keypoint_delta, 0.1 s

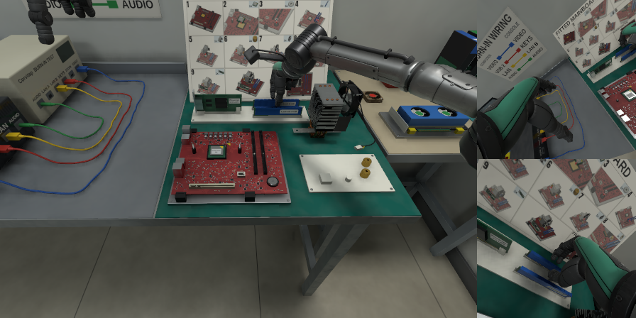R 110 356 583, -1 100 9, -2 -9 100, 22, tips 14 28 125, 24 65 126, 6 65 125, -10 40 66, -21 39 60. L -243 104 376, 0 100 0, 2 0 -100, 96, tips 15 12 123, 21 -106 124, 4 -106 125, -12 -107 122, -28 -104 102. Base. Camera 402, 0 72 70, 100 -1 0

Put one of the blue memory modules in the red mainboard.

R499501501502499494501499503t500500500i500500500m500500500r500500500l500500499 L500500500 B500500500
